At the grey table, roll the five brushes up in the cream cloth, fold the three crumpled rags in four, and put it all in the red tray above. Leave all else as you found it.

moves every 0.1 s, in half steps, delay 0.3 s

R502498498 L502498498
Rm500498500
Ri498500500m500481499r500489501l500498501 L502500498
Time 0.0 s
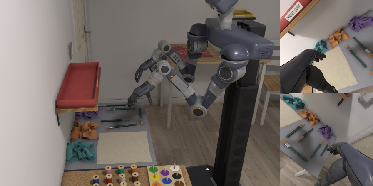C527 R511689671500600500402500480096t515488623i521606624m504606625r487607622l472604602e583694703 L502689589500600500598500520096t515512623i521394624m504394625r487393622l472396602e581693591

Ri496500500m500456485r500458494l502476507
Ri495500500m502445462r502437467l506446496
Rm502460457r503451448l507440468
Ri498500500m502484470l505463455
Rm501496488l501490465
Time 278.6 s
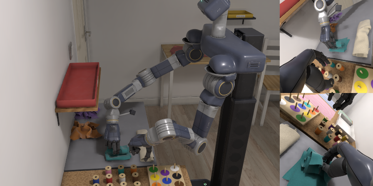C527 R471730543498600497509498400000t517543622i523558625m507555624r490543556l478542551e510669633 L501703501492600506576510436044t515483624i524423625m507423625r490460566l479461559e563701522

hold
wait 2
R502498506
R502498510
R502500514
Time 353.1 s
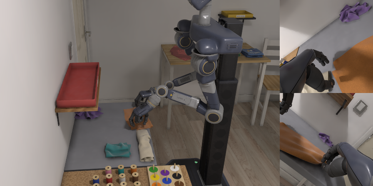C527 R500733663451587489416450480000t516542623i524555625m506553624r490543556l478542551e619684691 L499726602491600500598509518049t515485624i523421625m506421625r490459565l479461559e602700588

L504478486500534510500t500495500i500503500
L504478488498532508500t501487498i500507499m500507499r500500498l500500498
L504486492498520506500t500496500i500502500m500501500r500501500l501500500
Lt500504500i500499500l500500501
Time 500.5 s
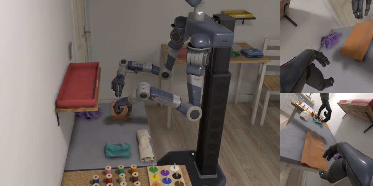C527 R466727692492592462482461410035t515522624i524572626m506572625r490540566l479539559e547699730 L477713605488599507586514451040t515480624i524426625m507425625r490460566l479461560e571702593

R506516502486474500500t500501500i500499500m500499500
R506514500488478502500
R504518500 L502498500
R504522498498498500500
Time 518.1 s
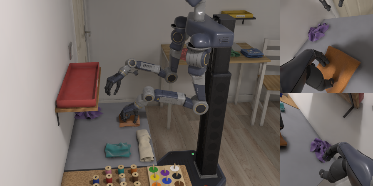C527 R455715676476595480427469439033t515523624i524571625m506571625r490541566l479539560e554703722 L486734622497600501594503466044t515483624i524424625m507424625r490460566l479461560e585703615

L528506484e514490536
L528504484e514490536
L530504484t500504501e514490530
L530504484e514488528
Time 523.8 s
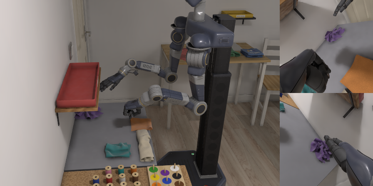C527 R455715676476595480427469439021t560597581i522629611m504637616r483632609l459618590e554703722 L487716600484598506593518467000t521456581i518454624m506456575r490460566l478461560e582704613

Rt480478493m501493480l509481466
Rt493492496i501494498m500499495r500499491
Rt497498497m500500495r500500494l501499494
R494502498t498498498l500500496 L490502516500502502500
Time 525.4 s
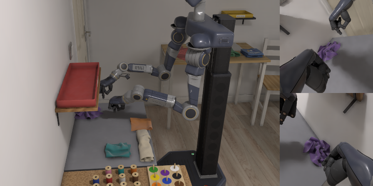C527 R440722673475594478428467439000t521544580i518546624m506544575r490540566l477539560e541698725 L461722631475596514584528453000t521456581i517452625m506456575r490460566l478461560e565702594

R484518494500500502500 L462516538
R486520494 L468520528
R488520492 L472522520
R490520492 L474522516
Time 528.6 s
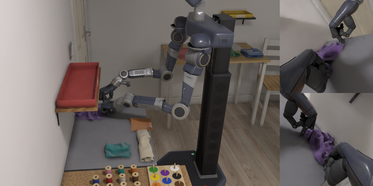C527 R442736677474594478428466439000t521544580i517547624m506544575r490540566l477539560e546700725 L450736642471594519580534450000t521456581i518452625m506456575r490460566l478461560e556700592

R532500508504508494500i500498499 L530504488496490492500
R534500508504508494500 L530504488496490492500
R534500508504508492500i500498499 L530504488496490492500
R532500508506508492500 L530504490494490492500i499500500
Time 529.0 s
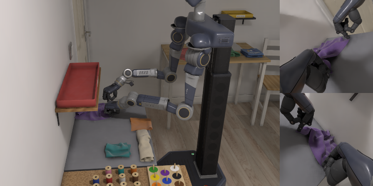C527 R450736680477596483423472442000t521544580i518543622m506544575r490540566l477539560e555703722 L456736639475596514585529455000t521456581i517454624m506456575r490460566l478461560e564702596

R532500508506508494500 L530504490494490492500
R532500508504508494500i500498499 L530504490496490492500i499499500
R532500508504508494500 L530504488496490492500
R530500508504508494500 L528504488496490492500
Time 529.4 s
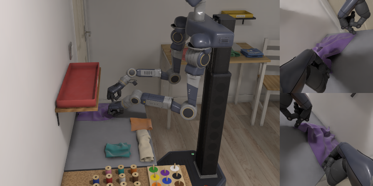C527 R457736682481597488419478446000t521544580i518542622m506544575r490540566l477539560e561704719 L462736637479597509589523461000t521456581i517453624m506456575r490460566l478461560e569703600

R520500506 L518504492
R508500502502502498500i500499500 L508504496498498496500
L504504498i499498501
hold
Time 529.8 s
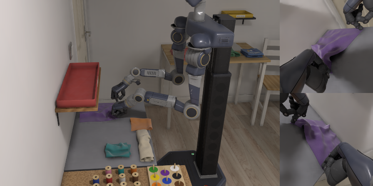C527 R463736683484598491415482450000t521544580i519541621m506544575r490540566l477539560e566704716 L467736635482598507592519466000t521456581i518454624m506456575r490460566l478461560e573704602

Li499497501
R508500500 L510504494
R514500502 L518504490i499497501
R520500504i500501500 L522504486
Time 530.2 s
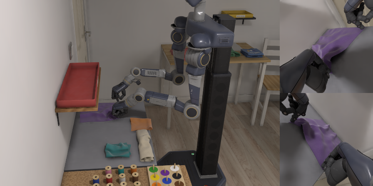C527 R463736684485599492415483451000t521544580i519540621m506544575r490540566l477539560e567704716 L468735635483598506592518466000t521456581i517453624m506456575r490460566l478461560e573704602

R520500504 L524504484
R520500502i500502501 L524504484
R520500502 L522504486i500502499
R520500504 L522506490i500503499
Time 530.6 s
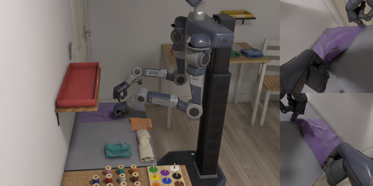C527 R466736684485599492415483451000t521544580i518541622m506544575r490540566l477539560e569704715 L471735633483598506592518466000t521456581i517449625m506456575r490460566l478461560e577704605

R518502504i499501500 L522506492
R518502502i499502500 L522506494i500504499
R520502502i499501500 L522506496
R520502502 L522506496i501505498
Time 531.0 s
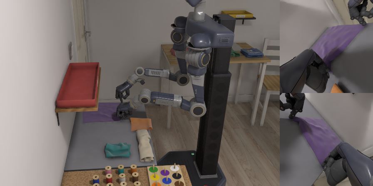C527 R470736685485598492415483451000t521544580i518544623m506544575r490540566l477539560e574704712 L475735630483598506592518466000t521456581i517449625m506456575r490460566l478461560e582704609

R518502502i499501500 L520504496
R514502500 L516504498
R506502500 L508504498i500502499
Li499499501
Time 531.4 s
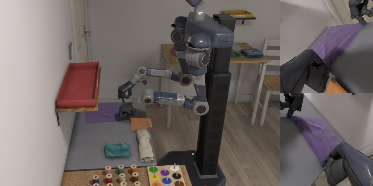C527 R474736685485598492415482451000t521544580i518546623m506544575r490540566l477539560e578703709 L479736629483598506592518466000t521456581i518454624m506456575r490460566l478461560e586703613

Ri501494498
Ri500498500 Li500499500
R500496500i501493497 L502500498i499498501
R500490498i501494497 L500494500
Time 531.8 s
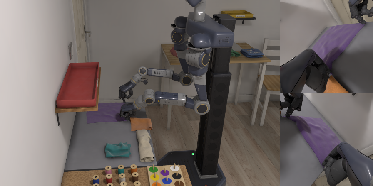C527 R475736685485598492415483451000t521544580i518547623m506544575r490540566l477539560e579703709 L480735629483598506592518466000t521457581i518455623m506456575r490460566l478461560e588703615

R498486496i500497499 L498488502
R498484496i499506503 L496486502i500499500
R492488490i499508504 L488488508
R484494482i499506502 L480494516
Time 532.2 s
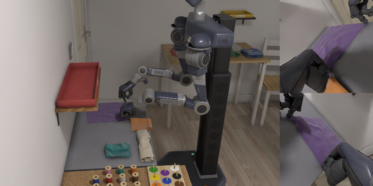C527 R475735685485599492415483451000t521544580i519539620m506544575r490540566l477539560e579703709 L480735630484599506593517466000t521456581i517453624m506456575r490460566l478461560e587703614

R480498478 L474498522i500501500
R480500478 L472498522i500502500
R488504482i500502501 L480504514i500501500
R496508490i500502501 L492510508i500499500
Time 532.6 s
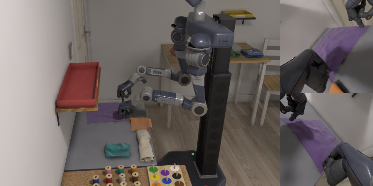C527 R472733682485599492415483451000t521544580i518546624m506544575r490540566l477539560e576703711 L476733632484599506593517466000t521456581i517452624m506456575r490460566l478461560e584704611

R498512496 L500512504
R498514498 L500512504
R500510498 L500510502i500498501
Li500498501
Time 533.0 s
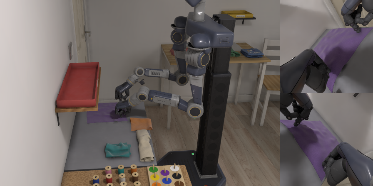C527 R469735679485599492415483451000t521544580i518547624m506544575r490540566l477539560e572704713 L472735635484599506593517466000t521456581i518454624m506456575r490460566l478461560e579704606

Ri499501500
Li499497501
R502502500i499502501 Li499496501
R504502506 L502504506
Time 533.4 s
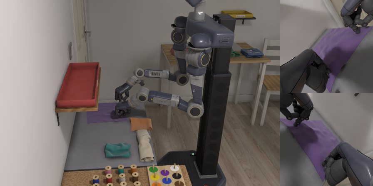C527 R469735679485598492415483451000t521544580i518547624m506544575r490540566l477539560e572704713 L472735635483598506593517466000t521456581i518455624m506456575r490460566l478461560e579704606

R506502514 L504504514
R506502520 L508504518500500500500
R506502520 L508504518i499495502
R508502518 L510504518
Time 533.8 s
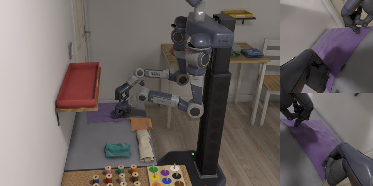C527 R469735679485598492415482450000t521544580i517548625m506544575r490540566l477539560e572704713 L472736636484598506593517467000t521457581i518455624m506456575r490460566l478461560e578704606

R512502516 L512504518
R516502514 L516504516i499496501
R518502512 L520504512
R522502510i500499500 L524504508
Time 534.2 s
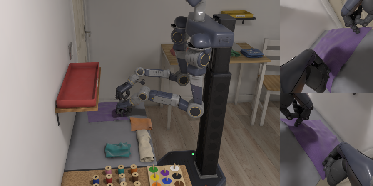C527 R470735683485598492415482451000t521544580i517549625m506544575r490540566l477539560e574704712 L473735639483598506593518467000t521456581i517452625m506456575r490460566l478461560e579704606

R526502508 L526504506
R528504504i500498499 L528504504
R530502504i500498499 L530504502e532494530
R530502504e528490474 L530504502i499499500e534492534
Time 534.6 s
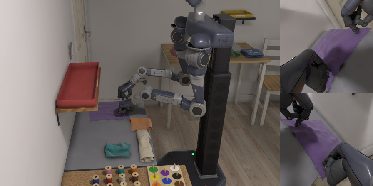C527 R474735686484598492415482451000t521544580i517550625m506544575r490540566l477539560e578703710 L477735641483598506593518467000t521456581i517451625m506456575r490460566l478461560e583704609

R530502502 L532504504
R530502502 L534504504
R532502502 L534504502i499497501
R534502502 L534504500
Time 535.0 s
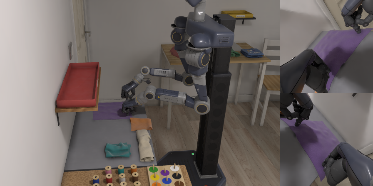C527 R480736686485598492415482451000t521544580i518546624m506544575r490540566l477539560e584701705 L483736642483598506593518467000t521456581i517452625m506456575r490460566l478461560e589702614

R534502502 L534504500
R532502502i499503501 L534504502i500501499
R532502502 L534506502i500503499
R532502502i499503501e532488498 L534506502
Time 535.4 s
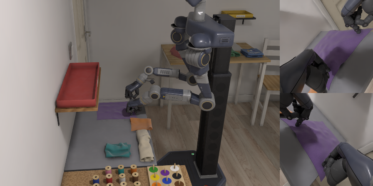C527 R486736687485598492415482451000t521544580i518545624m506544575r490540566l477539560e590699701 L490735643483598506593518467000t521456581i517448626m506456575r490460566l478461560e597700620

R532502502i499503501e532488504 L534506502i501505498
R532502502e532486504 L534506502
R532504502e532484508 L536506500i501505498
R532504502e532484504 L536504500
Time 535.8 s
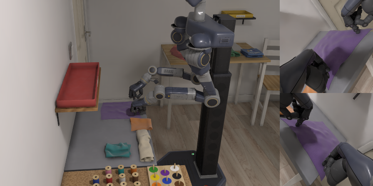C527 R493735687484598492415482451000t521544580i517548625m506544575r490540566l477539560e597696698 L496735643483598506592518467000t521456581i517448626m506456575r490460566l478461560e604696625

R534504500i500498499e532482498 L534504502i500503499
R534504500e532482502 L532504502i500503499
R532504502i500497499e530480504 L532504502
R522504502i500497499 L524504500
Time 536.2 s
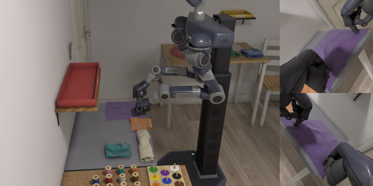C527 R499735688484598492415482451000t521544580i517551625m506544575r490540566l477539560e603693699 L503735644483598506593518467000t521456581i517453624m506456575r490460566l478461560e611692627

hold
hold
hold
hold
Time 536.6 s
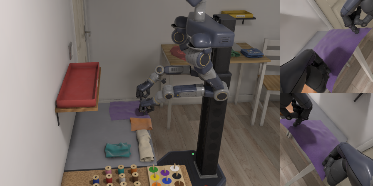C527 R505735688484598492415482451000t521544580i517548625m506544575r490540566l477539560e609689700 L508735644483598506593518467000t521456581i518454623m506456575r490460566l478461560e617688629

R504492502498502502500 L506492498500498502500
R508480504498504506500 L510482496502496506500
R512476504496506512500e532478508 L514478494504494512500i500499501
R516480504492508518500 L518482492504490518500i499497501
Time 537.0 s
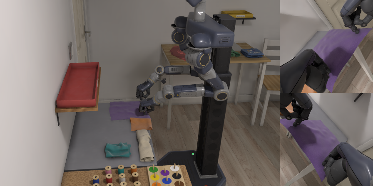C527 R505735688484598491415482451000t521544580i517547624m506544575r490540566l477539560e610688699 L509735644483598506593518467000t521456581i518455623m506456575r490460566l478461560e618687629

R518486506490512522500 L520486490504488524500
R520488506490514524500 L522488490506486526500i500499500
R520490506488514526500 L522490488506486526500i500498501
R520490506490514524500e540456596 L520492490506486524500i500498501
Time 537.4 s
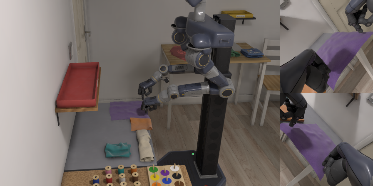C527 R507731689474596488415471457000t521544580i517547624m506544575r490540566l477539560e616684701 L511731643472596507592529473000t521456581i517454624m506456575r490460566l478461560e624683629

R518494506492512518500e526466572 L516494492504488520500
R512498506494508514500e516478524 L512496494504490516500
R510502506496508510500e512482472 L510496494504492512500
R508498504496508510500e510482428 L510496494502494512500
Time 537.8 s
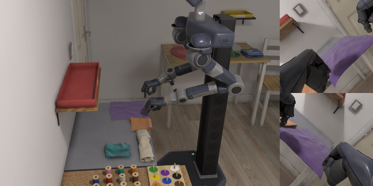C527 R511728690454588484418452469000t521544580i517547624m506544575r490540566l477539560e627672717 L515728640453588508586548485000t521456581i518453624m506456575r490460566l478461560e635674620

R504494500496506510500e506486426 L506498496502496510500
R500494500 L502500498
R500498500500500502500 L500500500
hold
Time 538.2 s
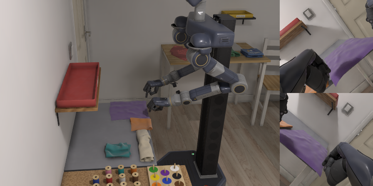C527 R513728691448584484420446475000t521544580i517547624m506544575r490540566l477539560e629669710 L517727639445583507583555490000t521456581i518453624m506456575r490460566l478461560e637672617

hold
hold
hold
hold
